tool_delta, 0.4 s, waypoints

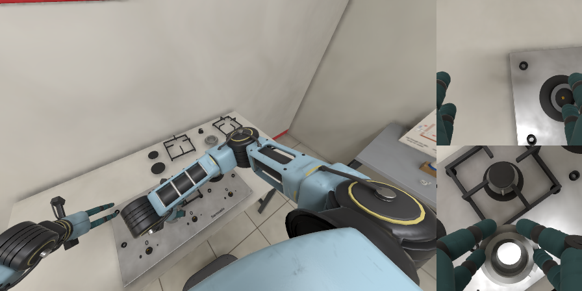R -169 550 198, 1 91 42, 100 -1 -1, 18, tips 18 -20 129, 19 14 128, -19 32 131, -19 -32 131. L -433 536 147, -24 87 44, 87 0 49, 112, tips 19 66 131, 19 -66 131, -19 -66 131, -19 66 131. Base. Camera 670, 0 74 68, 100 0 0

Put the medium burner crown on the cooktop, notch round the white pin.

R501500501500500500499t500500500i500500500m500483497r500516496 L501500501500500500500i500500500m500500500r500500500 B547500581
